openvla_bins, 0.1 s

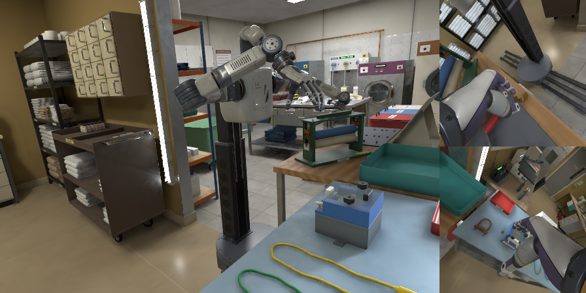R 280 -133 881, 8 96 25, 74 11 -67, 96, tips 15 -12 123, 21 106 124, 4 106 125, -13 107 122, -28 104 102. L 693 -98 1673, 9 96 26, 91 -18 37, 10, tips 15 -29 124, 15 -64 125, 6 -44 74, -10 -40 66, -22 -39 60. Base. Camera 444, -8 -96 -26

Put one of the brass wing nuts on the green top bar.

128 128 128 128 128 128 255 128 128 128 128 128 128 128 128 128 128 128 128 128 128 128 128 133 129 128 128 128 27 128 128 128 128 128 128 128 128 128 128 128 128 128 128 128 128 128 128
